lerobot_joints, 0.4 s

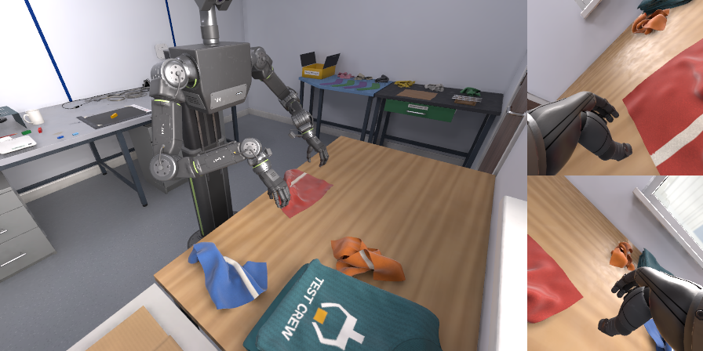R joints 13 28 -36 116 6 -79 43, 475 -137 876, 3 0 -100, 100 0 3, 46, tips 12 10 105, 18 69 105, 3 69 105, -11 70 102, -23 68 93. L joints 7 47 -38 122 12 -70 52, 426 202 853, -1 -1 -100, -100 1 1, 46, tips 12 -10 105, 17 -68 105, 3 -69 105, -10 -69 102, -23 -70 92. Torso joints 791. Base. Camera 886 -680 1412, -55 63 -54, 76 64 -3
{"right_j1.pos": 13.3, "right_j2.pos": 27.9, "right_j3.pos": -35.6, "right_j4.pos": 115.7, "right_j5.pos": 5.9, "right_j6.pos": -78.9, "right_j7.pos": 42.7, "right_grip.pos": 57, "right_thumb_x.pos": 12.4, "right_thumb_y.pos": 10.3, "right_thumb_z.pos": 104.6, "right_index_x.pos": 17.7, "right_index_y.pos": 68.6, "right_index_z.pos": 105.4, "right_middle_x.pos": 3.3, "right_middle_y.pos": 68.9, "right_middle_z.pos": 105.2, "right_ring_x.pos": -10.9, "right_ring_y.pos": 69.7, "right_ring_z.pos": 102.4, "right_little_x.pos": -22.6, "right_little_y.pos": 68.3, "right_little_z.pos": 93.4, "left_j1.pos": 7.0, "left_j2.pos": 46.6, "left_j3.pos": -38.0, "left_j4.pos": 122.3, "left_j5.pos": 12.0, "left_j6.pos": -69.7, "left_j7.pos": 52.3, "left_grip.pos": 57, "left_thumb_x.pos": 12.4, "left_thumb_y.pos": -10.3, "left_thumb_z.pos": 104.5, "left_index_x.pos": 17.4, "left_index_y.pos": -68.1, "left_index_z.pos": 105.5, "left_middle_x.pos": 3.3, "left_middle_y.pos": -68.7, "left_middle_z.pos": 105.3, "left_ring_x.pos": -10.5, "left_ring_y.pos": -69.1, "left_ring_z.pos": 102.2, "left_little_x.pos": -23.3, "left_little_y.pos": -70.1, "left_little_z.pos": 92.2, "t1.pos": 791.5, "forward.pos": 0.0, "left.pos": 0.0, "turn_left.pos": 0.0}

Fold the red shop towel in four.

{"right_j1.pos": 8.7, "right_j2.pos": 7.7, "right_j3.pos": -31.1, "right_j4.pos": 105.8, "right_j5.pos": -13.6, "right_j6.pos": -81.2, "right_j7.pos": 41.4, "right_grip.pos": 57, "right_thumb_x.pos": 12.5, "right_thumb_y.pos": 9.5, "right_thumb_z.pos": 104.6, "right_index_x.pos": 17.6, "right_index_y.pos": 69.2, "right_index_z.pos": 105.1, "right_middle_x.pos": 3.3, "right_middle_y.pos": 69.2, "right_middle_z.pos": 105.1, "right_ring_x.pos": -10.9, "right_ring_y.pos": 69.6, "right_ring_z.pos": 102.3, "right_little_x.pos": -23.2, "right_little_y.pos": 70.9, "right_little_z.pos": 92.0, "left_j1.pos": 17.2, "left_j2.pos": 32.6, "left_j3.pos": -40.3, "left_j4.pos": 107.0, "left_j5.pos": 6.8, "left_j6.pos": -74.3, "left_j7.pos": 53.6, "left_grip.pos": 57, "left_thumb_x.pos": 12.5, "left_thumb_y.pos": -10.8, "left_thumb_z.pos": 104.5, "left_index_x.pos": 17.4, "left_index_y.pos": -68.3, "left_index_z.pos": 105.5, "left_middle_x.pos": 3.3, "left_middle_y.pos": -68.3, "left_middle_z.pos": 105.3, "left_ring_x.pos": -10.4, "left_ring_y.pos": -68.8, "left_ring_z.pos": 102.2, "left_little_x.pos": -23.3, "left_little_y.pos": -70.3, "left_little_z.pos": 92.1, "t1.pos": 790.9, "forward.pos": 0.1, "left.pos": -0.1, "turn_left.pos": 0.0}
